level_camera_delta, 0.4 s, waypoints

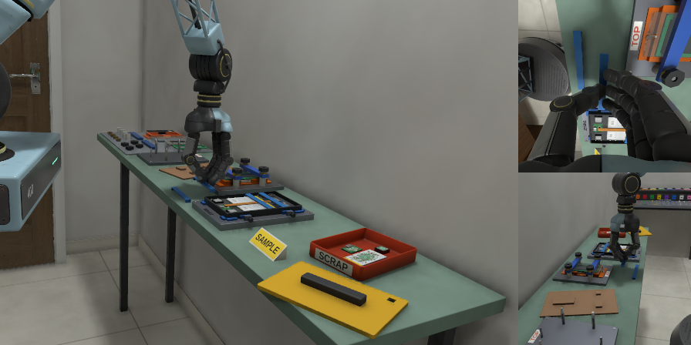R -114 297 1163, 1 100 0, 88 0 47, 0, tips 0 -9 175, 30 6 177, 0 8 178, -30 6 177. Camera 360, 2 23 97, 100 -8 0

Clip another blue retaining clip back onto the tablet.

R560490440500500500500t500531481i500483492m500482491r500484492
